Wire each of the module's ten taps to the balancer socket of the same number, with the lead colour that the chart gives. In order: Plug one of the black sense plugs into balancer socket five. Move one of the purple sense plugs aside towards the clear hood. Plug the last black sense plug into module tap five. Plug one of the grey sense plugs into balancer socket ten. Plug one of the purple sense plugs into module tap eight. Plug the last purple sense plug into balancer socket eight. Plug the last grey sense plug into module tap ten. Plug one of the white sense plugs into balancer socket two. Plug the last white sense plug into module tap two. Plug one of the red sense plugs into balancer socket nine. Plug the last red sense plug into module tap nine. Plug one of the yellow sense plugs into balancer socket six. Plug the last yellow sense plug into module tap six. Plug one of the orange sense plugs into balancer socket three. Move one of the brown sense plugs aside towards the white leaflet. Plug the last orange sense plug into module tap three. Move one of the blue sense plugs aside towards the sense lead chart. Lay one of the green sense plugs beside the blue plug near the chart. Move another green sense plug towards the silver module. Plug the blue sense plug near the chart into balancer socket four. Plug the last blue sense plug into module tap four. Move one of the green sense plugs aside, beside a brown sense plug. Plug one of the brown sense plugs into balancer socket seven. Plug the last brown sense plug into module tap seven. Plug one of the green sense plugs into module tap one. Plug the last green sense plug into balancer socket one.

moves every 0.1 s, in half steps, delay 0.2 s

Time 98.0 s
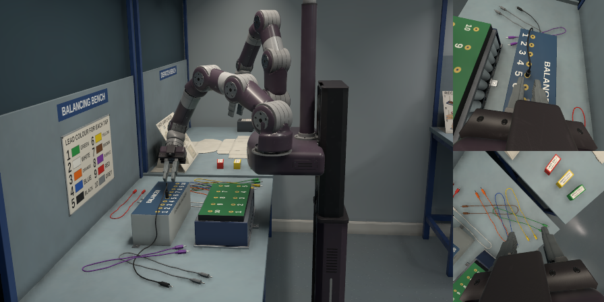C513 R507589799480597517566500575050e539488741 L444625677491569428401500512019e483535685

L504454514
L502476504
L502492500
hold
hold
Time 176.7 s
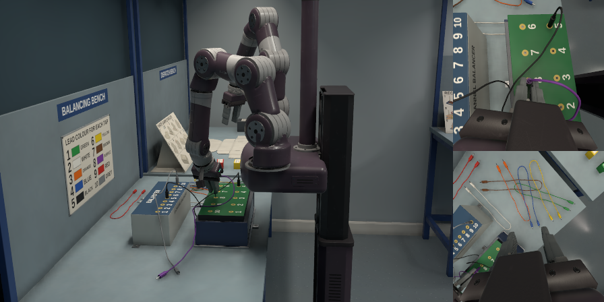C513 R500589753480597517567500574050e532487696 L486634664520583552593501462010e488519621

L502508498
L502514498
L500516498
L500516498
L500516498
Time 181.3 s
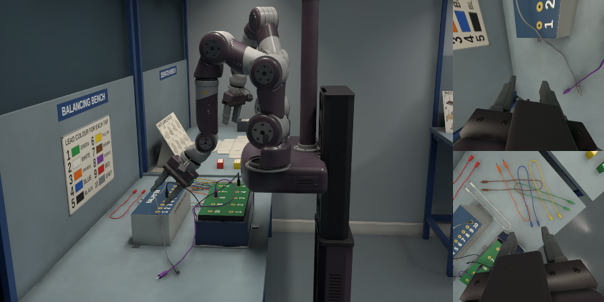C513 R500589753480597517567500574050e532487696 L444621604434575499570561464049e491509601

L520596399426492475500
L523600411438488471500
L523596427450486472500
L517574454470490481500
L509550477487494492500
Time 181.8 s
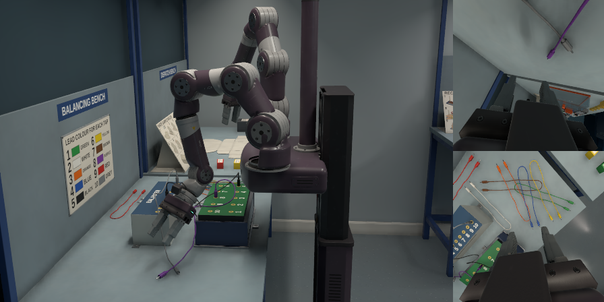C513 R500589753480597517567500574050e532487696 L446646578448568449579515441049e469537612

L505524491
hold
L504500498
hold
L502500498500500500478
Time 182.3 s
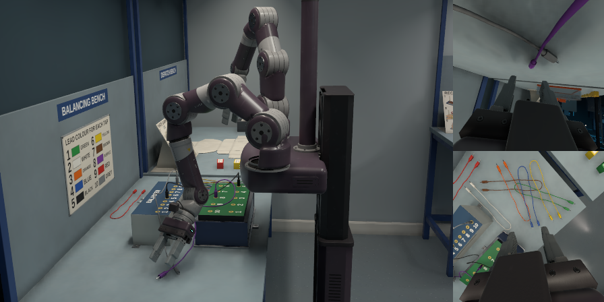C513 R500589753480597517567500574050e532487696 L448657572457564437583500444049e464551613

L502504500498504500500
L504508500496510502500
L504514500493520507500
L502518502491530509500
L502524502489534509500
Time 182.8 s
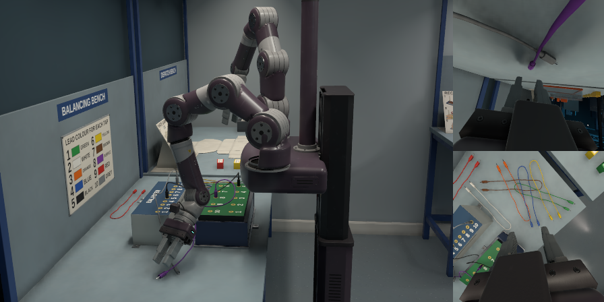C513 R500589753480597517567500574050e532487696 L448658572455563437581500442027e464553613

L500526502491532509500
L500526500495522507500
L502522500
L502514500
L502506500
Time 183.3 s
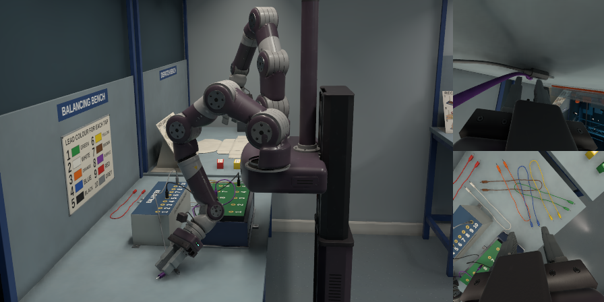C513 R500589753480597517567500574050e532487696 L448664572436555446565500424027e466567613

hold
hold
hold
L502504500500500500473
hold
hold
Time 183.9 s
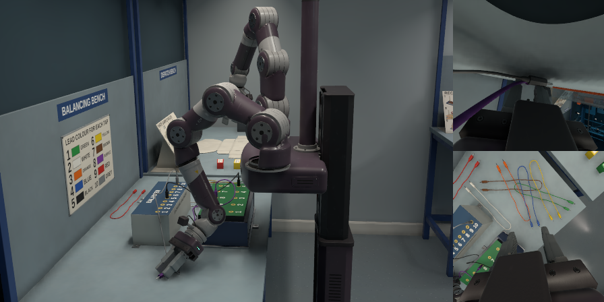C513 R500589753480597517567500574050e532487696 L448666573436554446564500423027e466569613

hold
hold
hold
hold
hold
L500496498
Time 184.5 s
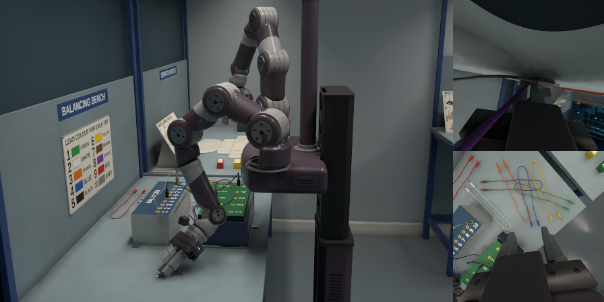C513 R500589753480597517567500574050e532487696 L449666573435554446564500423010e466570613

L498484502504502498500
L492454519509506495500
L487426542517510492500
L482410571526516485500
L479404591533524476500
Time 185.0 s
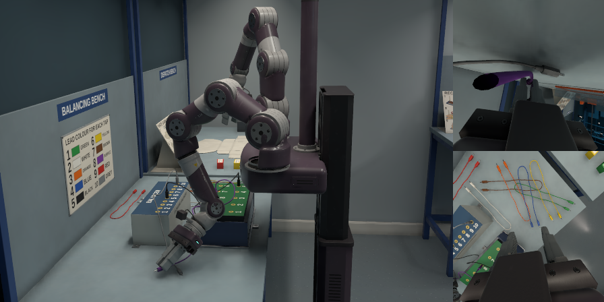C513 R500589753481597517567500574050e532487696 L448662574435557449562501422010e466564613

L484404605539528469500
L495408609538532465500
L510410614536542467500
L524414614535548470500
L545424603526552465500
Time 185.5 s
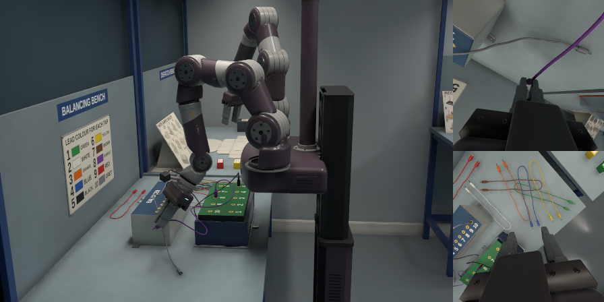C513 R500589753481597517567500574050e532487696 L444637601444582486544514411010e474523611

L559440586513550458500
L566460548498530452500
Re500498500 L569478518486510447500e532478500
L575488503474498439500e508496515
L575490507470490435500
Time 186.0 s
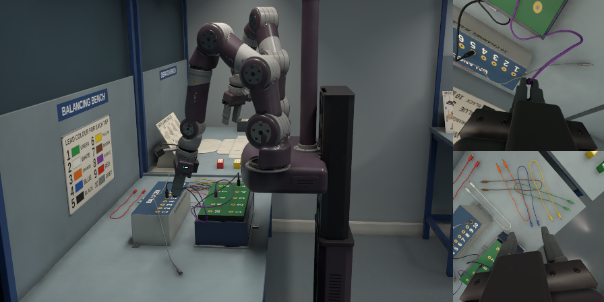C513 R500589753480597517567500574050e532487696 L455622621471595512517518403010e492501605

L548490547488466449500
L516492597510440469500
L489492626526426485500
L472492634532422494500
L462492634534422496500
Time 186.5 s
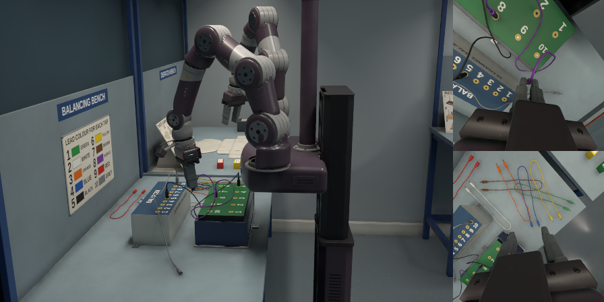C513 R500589753480597517567500574050e532486696 L468620634515599504547497412010e490502611

L456492634534422496500
L450492633534424494500
L448492633533428490500
L447502631533430488500
L448514621531434488500
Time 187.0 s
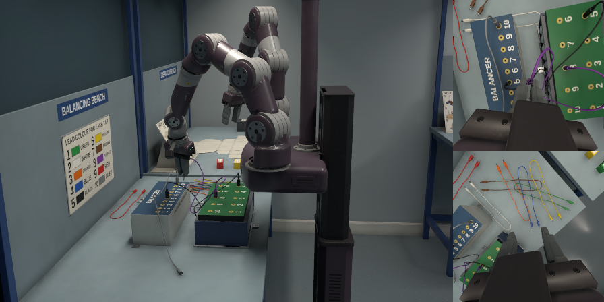C513 R500589753480597517567500574050e532486696 L457619668505593537592511462010e487508620

L457540582520444485500
L469560542512454484500
L482552514507472489500
L494530503502488496500
L500514498
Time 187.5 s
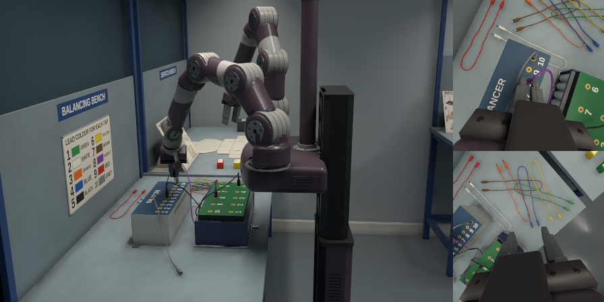C513 R500589753480597517567500574050e532486696 L446628690493585552599501511010e482523630

L502508498
hold
hold
hold
hold
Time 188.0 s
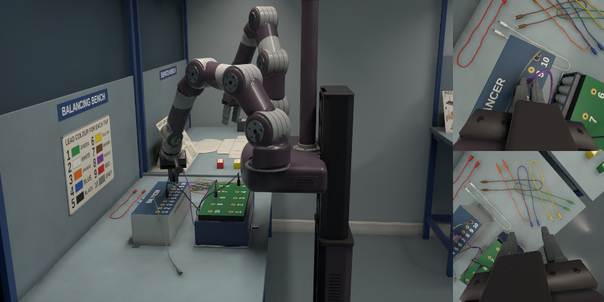C513 R500589753480597517567500574050e532486696 L445632690493585552599500514010e481527631

hold
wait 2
L501502494502500500500
L501506490
L501510490502500500500
L501510492502500500500
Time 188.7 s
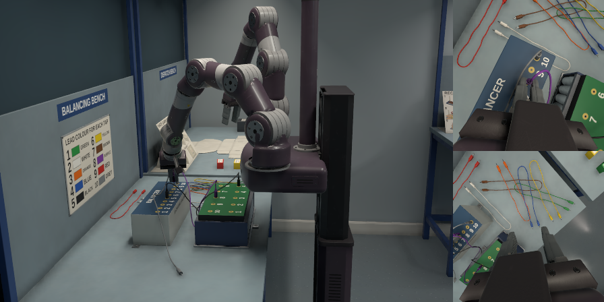C513 R500589753480597517567500574050e532486696 L445632690493585552599500514010e481527631

L500508496
L500506500
L500504504
L500504504
L502504500
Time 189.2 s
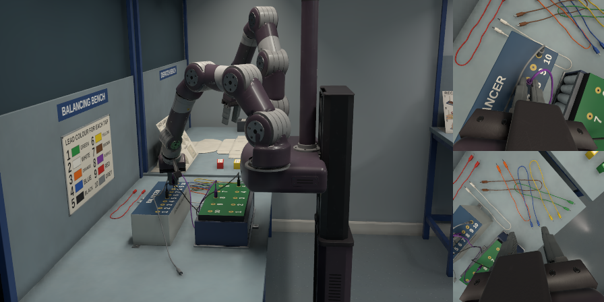C513 R500589753480597517567500574050e532486696 L445635689493585553599499514010e480530631

L502508498
L502510498
L503514496
L503516496
L503518496
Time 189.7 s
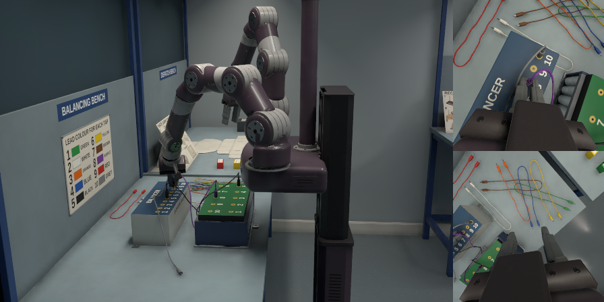C513 R500589753480597517567500574050e532486696 L445636690493584553599499514010e479531631

L503518496
L502522496
L502522496
hold
hold
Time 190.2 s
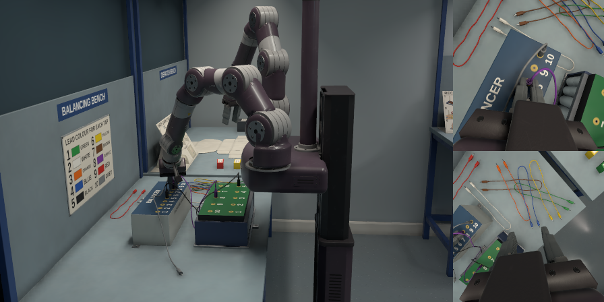C513 R501589753480597517567500574050e532486696 L445638690493584554599500514010e479534631

L502506496
L502498496
L502494498
L502492498
L502490496
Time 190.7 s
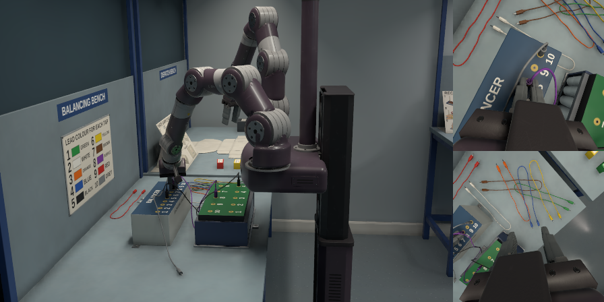C513 R500589753481597517567500574050e532487696 L445639690493584553599499514010e479534631

hold
hold
hold
L502496496
L502502496502500502510
L502502496500500500509
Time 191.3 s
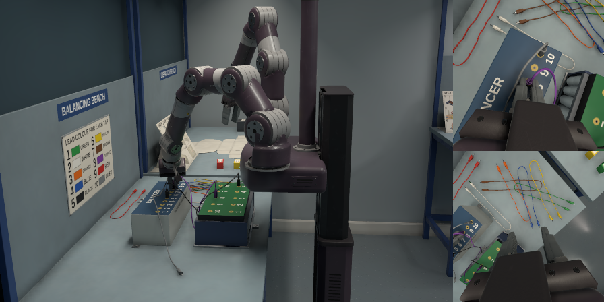C513 R500589753481597517567500574050e532486696 L445639690493585553599499514010e479533632

hold
L502500500500500500500
L502500498
L503488494
L504474485500498500500
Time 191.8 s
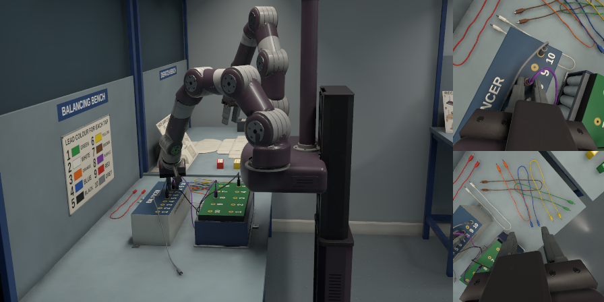C513 R500589753481597517567500574050e532486696 L445639690493585553599500514019e479534632

L507446473500496500500
R501498494 L507418459500494500500
R494496483498500502500 L506392451500492500500
R484496466496498502500e501500494 L501380443500490498500e528394450
R462494436493496505500e503498471 L489388427500484498500
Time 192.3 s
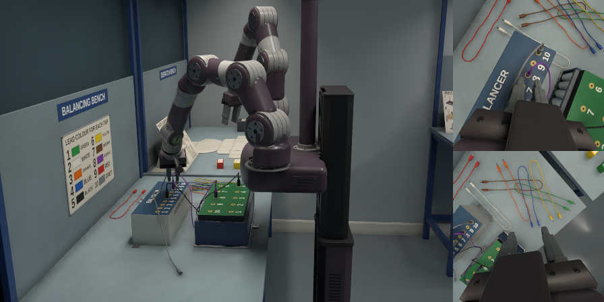C513 R500589753480597517567500574050e532486696 L446626684491584553599500517019e482524627

R439494411489496507500e502498466 L475406408500478496500
R421496393483496510500 L468434385497472494500
R410498386479496511500 L468456369497466492500
R408502384475498509500 L471472362495462489500
R408504384471500508500 L475476360495460489500
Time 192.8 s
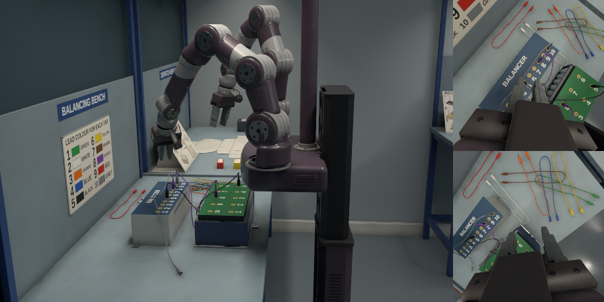C513 R486588733475597507564511576050e532486689 L441602661483585551593498535019e490502611

R409504382468502506500 L479476359495458489500
R413506380470502504500 L485478357493456491505
R418506375470504500500 L495480356493454491500
R426508372469506498500 L505480354493454491511
R434512369469506494500 L515480355493452489500
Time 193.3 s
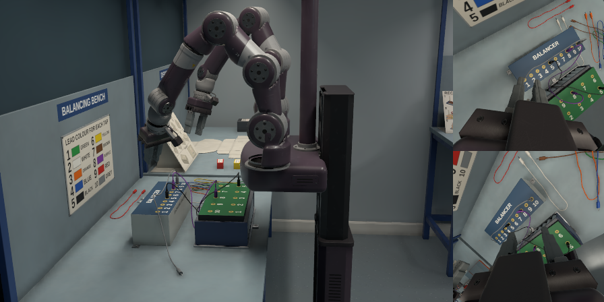C513 R462590703472595485565530570050e524487689 L435596625474588540574492567024e496494595

R442518366469506492500 L523482358493452489507
R450528365471508489500 L534486361493450489500
R460540366472510487500 L544488362491448489506
R470552371472512483500 L554488365491448489500
R479560372474512483500 L563488368491446489507
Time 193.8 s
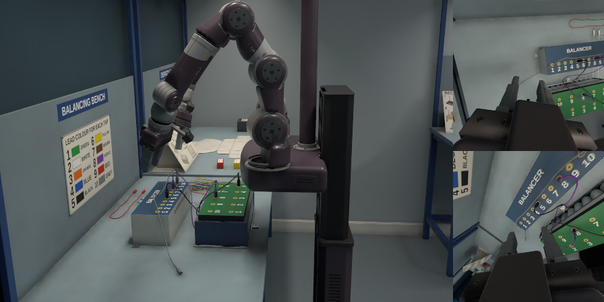C513 R446596668479591464573539557050e507492686 L441591589468591524539490592043e506488584

R489566374476514481500 L569490371493446489500
R499570375477514479500 L576492374492444487500
R508572378477512479500e435566443 L578492376490444487500e516498496
R513572378479512478500 L578494376491444489500
R520572379481512476500 L571496383491448489500
